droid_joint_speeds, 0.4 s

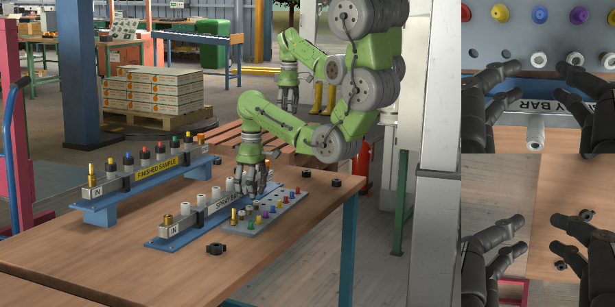R joints 40 -4 75 38 125 141 -5, 433 -496 204, 0 0 -100, 0 100 0, 28, tips 18 -22 147, 18 21 147, -18 21 147, -18 -21 147. L joints -28 -14 34 85 131 134 61, 397 29 63, 0 0 -100, 13 99 0, 37, tips 19 27 146, 18 -27 147, -18 -27 146, -18 26 146. Torso joints 790. Base. Camera -148 1669 633, 34 -91 -26, -94 -35 0

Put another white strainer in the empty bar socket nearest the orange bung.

[0.00, 0.01, -0.01, 0.00, 0.00, 0.00, 0.00, 0.78, 0.000, 0.000, 0.000, 0.000, 0.000, 0.000, 0.000, 0.000, 0.000, 0.000, 0.000, 0.000, 0.00, 0.04, -0.10, -0.02, 0.09, -0.13, 0.09, 0.78, 0.000, -0.014, 0.000, 0.000, 0.014, 0.000, 0.000, 0.012, 0.000, 0.000, -0.012, 0.000, 0.000, 0.000, 0.000, 0.000]
